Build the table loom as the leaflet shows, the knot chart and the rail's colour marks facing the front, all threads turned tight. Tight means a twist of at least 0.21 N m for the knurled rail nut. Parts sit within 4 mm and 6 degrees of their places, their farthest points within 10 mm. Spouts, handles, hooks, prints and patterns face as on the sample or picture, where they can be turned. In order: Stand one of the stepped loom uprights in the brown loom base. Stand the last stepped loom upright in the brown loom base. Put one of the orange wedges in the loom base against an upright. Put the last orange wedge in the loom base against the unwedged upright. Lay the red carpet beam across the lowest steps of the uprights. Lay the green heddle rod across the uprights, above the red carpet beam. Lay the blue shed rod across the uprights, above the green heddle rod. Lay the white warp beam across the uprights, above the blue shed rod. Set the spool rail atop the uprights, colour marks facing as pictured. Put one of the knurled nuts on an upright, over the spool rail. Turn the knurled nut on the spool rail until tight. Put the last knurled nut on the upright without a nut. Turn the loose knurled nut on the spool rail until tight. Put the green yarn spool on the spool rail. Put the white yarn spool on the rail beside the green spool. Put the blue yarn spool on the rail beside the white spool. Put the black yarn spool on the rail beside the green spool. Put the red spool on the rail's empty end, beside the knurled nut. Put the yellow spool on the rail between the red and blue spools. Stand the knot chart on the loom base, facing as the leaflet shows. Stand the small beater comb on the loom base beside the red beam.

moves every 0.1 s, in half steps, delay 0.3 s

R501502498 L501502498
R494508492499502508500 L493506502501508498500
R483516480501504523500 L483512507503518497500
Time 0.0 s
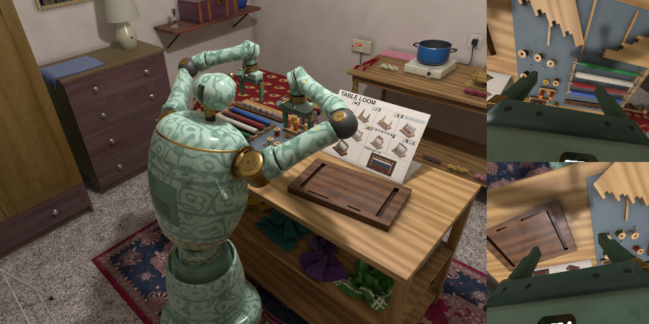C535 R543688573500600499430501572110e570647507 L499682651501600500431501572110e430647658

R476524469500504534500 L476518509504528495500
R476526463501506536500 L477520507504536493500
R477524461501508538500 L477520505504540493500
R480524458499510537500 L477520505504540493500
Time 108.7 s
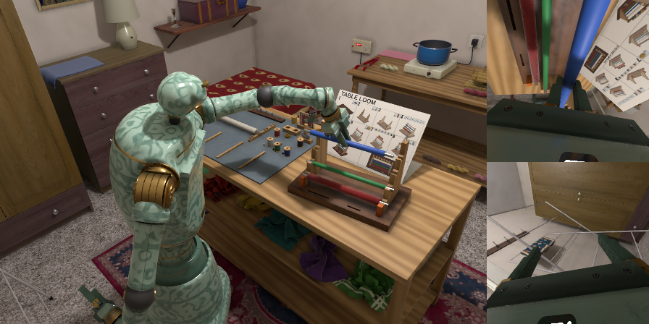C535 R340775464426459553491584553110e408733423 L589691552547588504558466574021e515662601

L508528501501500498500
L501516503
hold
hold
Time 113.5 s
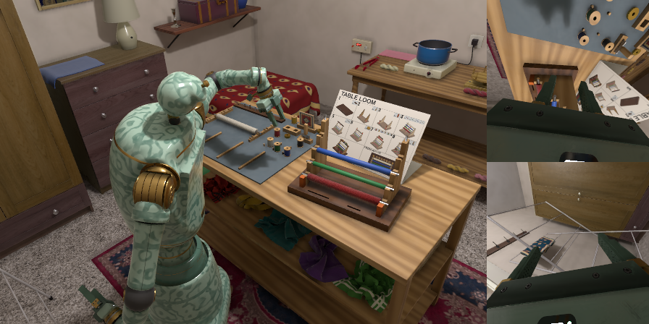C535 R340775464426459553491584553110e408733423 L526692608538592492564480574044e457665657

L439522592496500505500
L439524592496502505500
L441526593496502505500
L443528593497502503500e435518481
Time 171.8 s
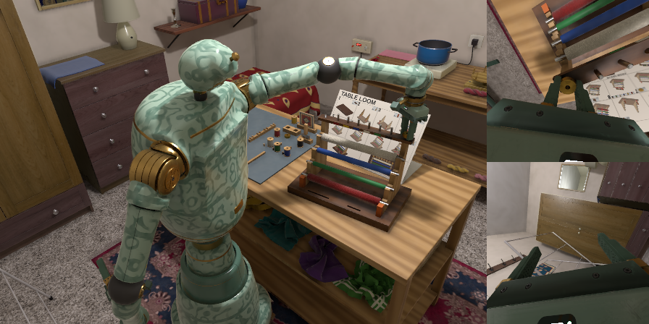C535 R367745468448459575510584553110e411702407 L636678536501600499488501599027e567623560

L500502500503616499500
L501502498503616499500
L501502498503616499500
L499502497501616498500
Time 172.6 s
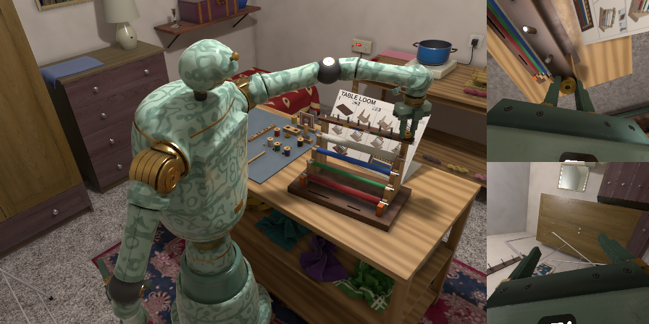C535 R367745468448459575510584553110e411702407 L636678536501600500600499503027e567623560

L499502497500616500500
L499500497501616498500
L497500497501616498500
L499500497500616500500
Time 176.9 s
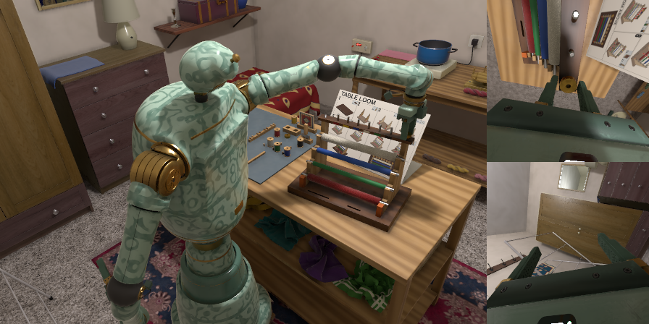C535 R367745468448459575510584553110e411702405 L636678536501600500567499574038e566620560

Re501492490 L500500500498388499500
L497504501498388499500e502496501
Re498490493 L498502499498388499500
L497504501499388502500e500496500
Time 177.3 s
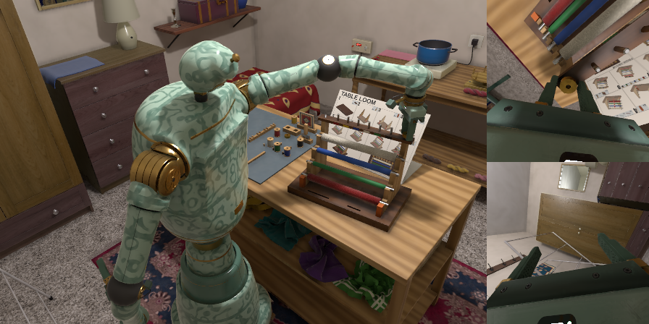C535 R367745468448459575510584553110e411702406 L636678536501600500492500600038e566620559

L500498500498388499500e502498501
Re497494491 L499506502500388500500
L500500500500388500500e499494502
L498500499498388499500
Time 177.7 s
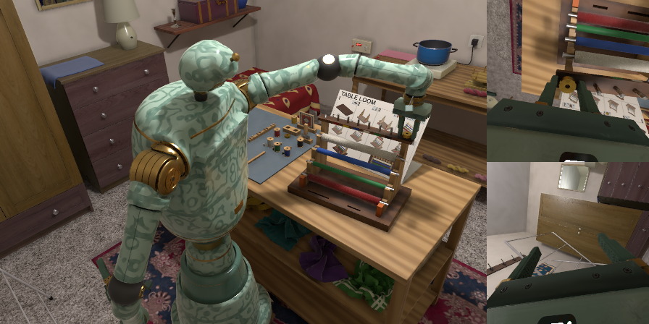C535 R367745468448459575510584553110e411702406 L635678536501600500422501563038e566620559

L497504501500402500462
L500500500500432500500
L501502498
L499502497500508500500
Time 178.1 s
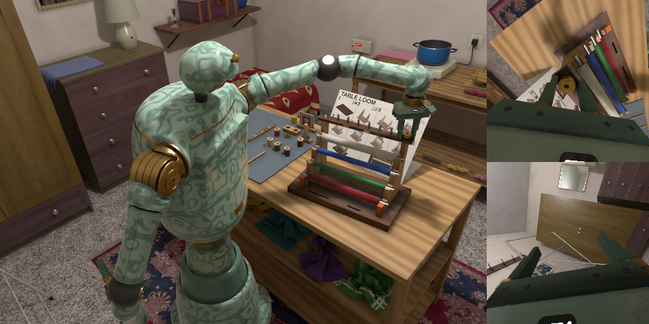C535 R367745468448459575510584553110e411702405 L635678536501600500401501488038e566620560

L498504499500542500500
L498504499500574500500
L498504499500594500500
L498502499500604500500
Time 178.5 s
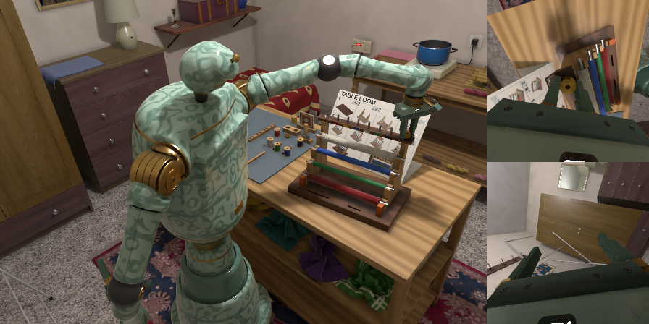C535 R367745468448459575510584553110e411702405 L636678536501600500403501474027e566620558

L498502499500608500500
L498502499500608500500
L498502499500608500500
L498502499500610500500
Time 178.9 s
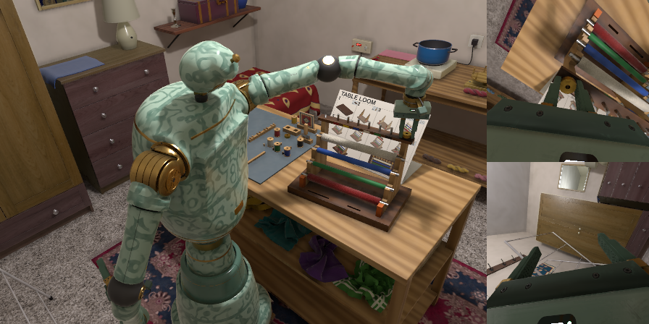C535 R367745468448459575510584553110e411702405 L636678536501600500405501531027e566621560

L498502499500610500500e501494498
L498502499500608500500
L499502497502608501500
L499502497502610501500
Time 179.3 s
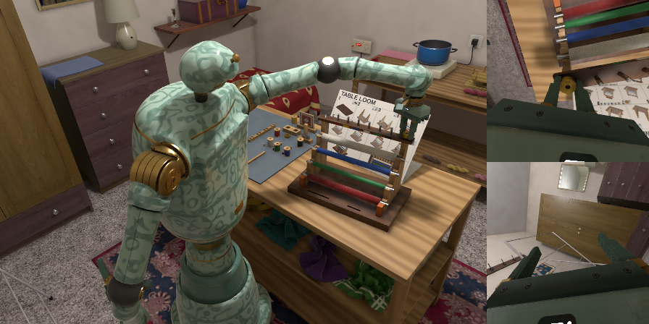C535 R367745468448459575510584553110e411702405 L636678536501600500464501593027e566623561

L498502499500610500500
L498502499500610500500
L498502499500610500500
L499502497502610501500
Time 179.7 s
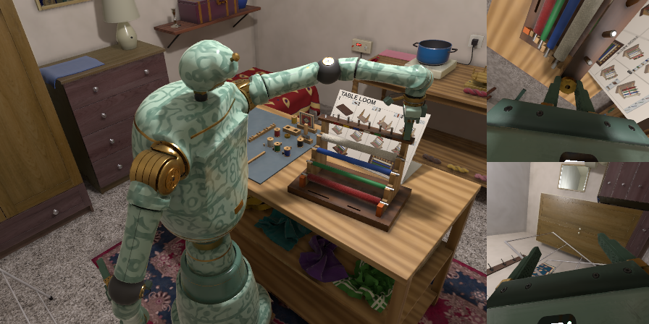C535 R367745468448459575510584553110e411702406 L636678536501600500541500591027e567623561

L499502497503610499500
L499502497501610498500
L498502499500608500500
L499502497500608500500
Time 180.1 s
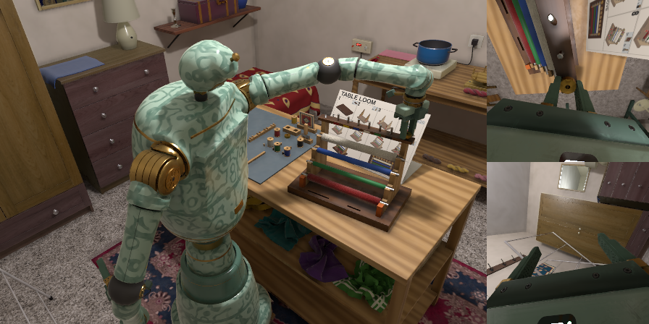C535 R367745468448459575510584553110e411702406 L636678536501600500594499535027e567623561

L499502497500608500500
L499502497500610500500
L498502499501610498500
L498502499501610498500
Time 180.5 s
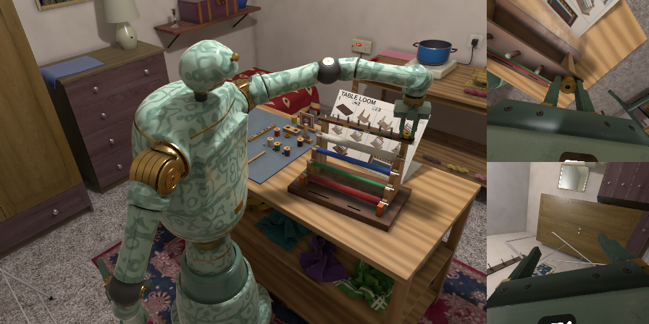C535 R367745468448459575510584553110e411702406 L636678536501600500595499468027e567623561

L499502497500610500500
L499502497502608501500
L499502497500610500500
L498502499500610500500
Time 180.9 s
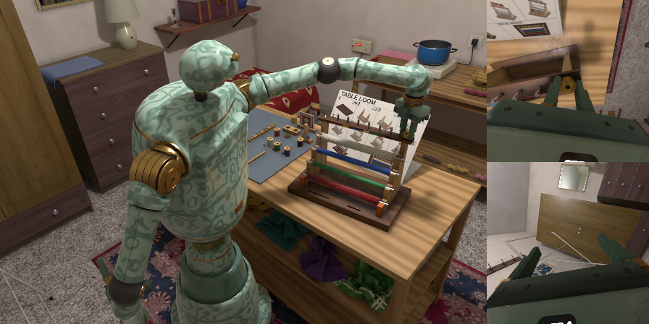C535 R367745468448459575510584553110e411702406 L636678536501600500535499406027e567623561

L498502499500598500500
L498502499500576500500
L498502499500548500500
L498502499500522500500
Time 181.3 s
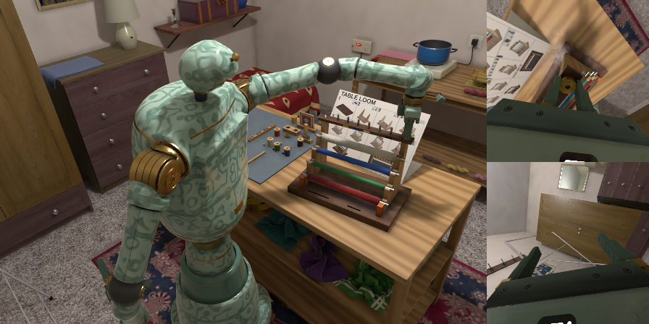C535 R367745468448459575510584553110e411702406 L636678536501600500458500409027e567623560

hold
hold
L498502499500500500511
hold
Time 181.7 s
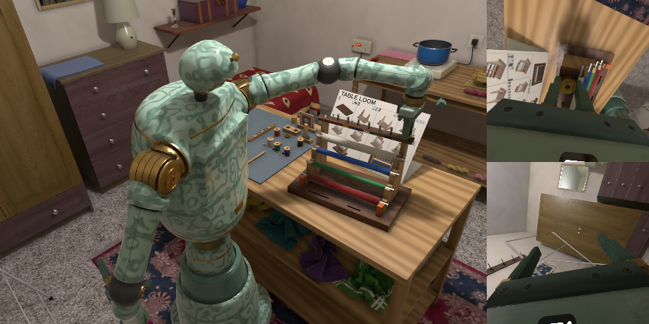C535 R367745468448459575510584553110e411702406 L636678536501600500434500425027e567623561

hold
hold
L499502502500494500500
L499502502500460500500
L500502500500422500500
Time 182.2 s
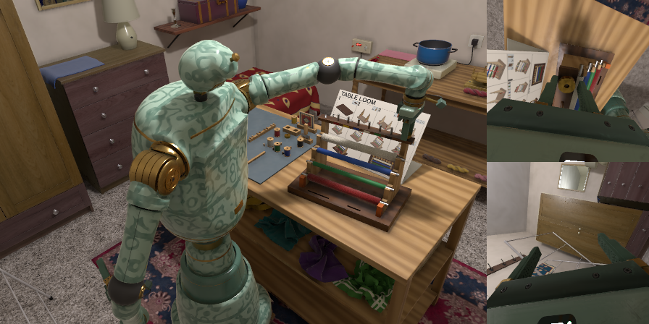C535 R367745468448459575510584553110e411702406 L635678536501600500433500425038e567623561

L500502500500400500500
L498500499500392500500
L498500499500388500500
L500502500498386499500
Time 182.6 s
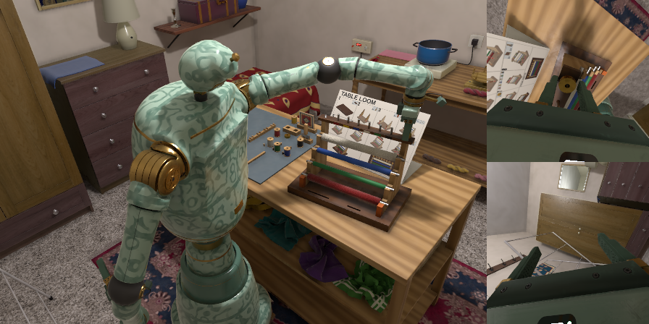C535 R367745468448459575510584553110e411702406 L636678536501600500457500410038e567623560

L499502502498386499500e497496501
L499502502500386500500
L499502502500388500500e501496498
L498502499500388500500
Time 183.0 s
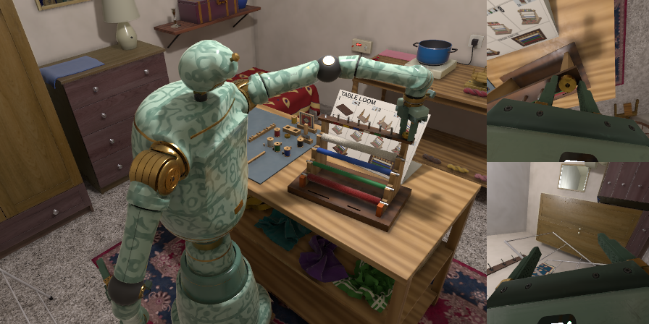C535 R367745468448459575510584553110e411702406 L636678536501600500534499406038e566621559

L498502499500386500500e498496499
L500502500500386500500
Re495492488 L499502502500388500500e499498502
L498500499498388499500
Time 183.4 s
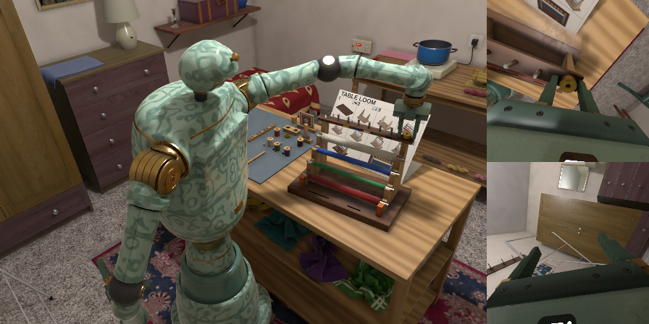C535 R367745468448459575510584553110e411702406 L636678536501600500592499460038e566620559

L497502501498386499500e501494503
L498502499500386500500
Re495492488 L500504500499386502500e501498498
L500502500498388499500
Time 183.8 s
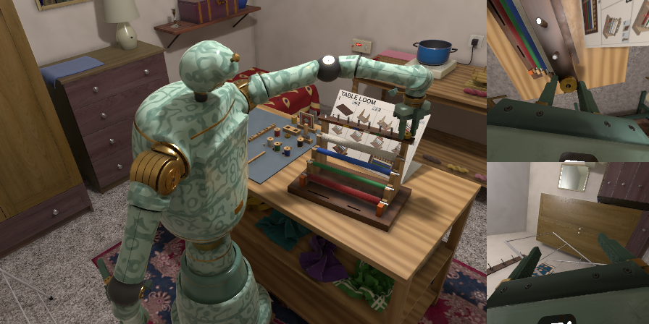C535 R367745468448459575510584553110e411702406 L636678536501600500592499539038e566620560

Re496492492 L497502501498388499500e499498502
L498500499500388500500
L500504500499386502500e498496499
Re499492489 L500502500498386499500e499498502
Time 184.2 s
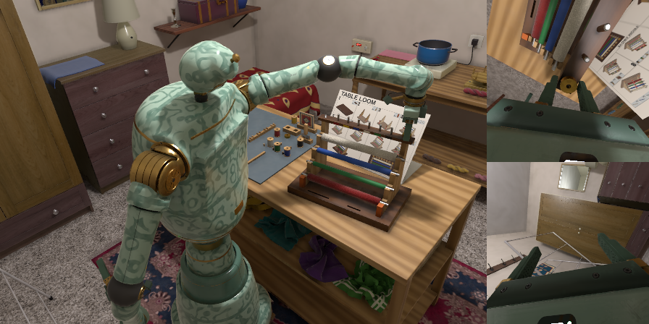C535 R367745468448459575510584553110e411702406 L636678536501600500534500594038e566620559

L499502502498386499500
L499500502500388500500e497492497
L498502499500388500500e501496498
L499502497498388499500
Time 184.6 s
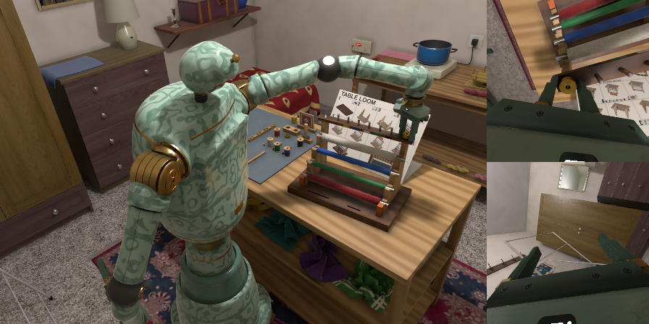C535 R367745468448459575510584553110e411702406 L636678536501600500455501589038e566621560

Re495492488 L500502500498386499500e499494502
L497502501500392500462
L499502502500418500500
L498504499500450500500
